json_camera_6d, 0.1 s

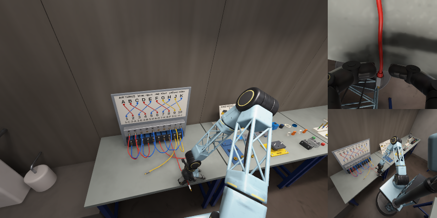R 177 536 955, -1 82 58, 93 -21 31, 18, tips 0 -22 158, 30 125 157, 0 20 160, -30 124 157. Base. Head -9 36. Camera 1004, 0 -81 -58
{"arm": {"position": [0.177, 0.536, 0.955], "rotation": [-0.375, -0.538, 0.755, 0.927, -0.213, 0.309], "gripper": 0.018, "thumb": [0.000, -0.022, 0.158], "index": [0.030, 0.125, 0.157], "middle": [0.000, 0.020, 0.160], "ring": [-0.030, 0.124, 0.157]}, "base": [0.000, 0.000, 0.000], "head": [-0.151, 0.621]}

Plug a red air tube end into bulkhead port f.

{"arm": {"position": [0.176, 0.545, 0.961], "rotation": [-0.374, -0.543, 0.752, 0.927, -0.214, 0.307], "gripper": 0.018, "thumb": [0.000, -0.022, 0.157], "index": [0.030, 0.125, 0.157], "middle": [0.000, 0.020, 0.160], "ring": [-0.030, 0.124, 0.157]}, "base": [0.000, 0.000, 0.000], "head": [-0.154, 0.622]}
